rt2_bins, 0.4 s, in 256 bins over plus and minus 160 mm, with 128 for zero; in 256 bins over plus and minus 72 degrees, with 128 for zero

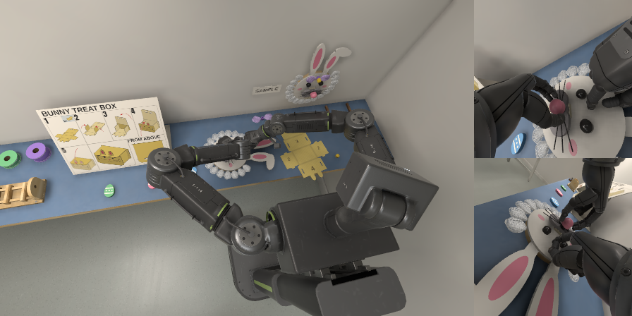R 480 78 23, 0 4 -100, 6 100 4, 0, tips 28 66 79, 24 92 102, 5 34 54, -9 31 49, -19 31 46. L 473 184 61, 0 0 -100, -91 -42 0, 32, tips 12 -17 104, 20 -62 105, 5 -62 105, -9 -34 55, -18 -33 50. Base. Camera 20 296 1019, 39 -14 -91, -20 -98 7

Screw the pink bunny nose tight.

0 128 128 128 128 128 128 255 128 128 128 128 128 127 128 128 128 128 128 128 128 128 128 128 128 127 128 128 128 180 128 125 128 128 131 128 128 132 128 128 128 128 128 128 128 128 128 128
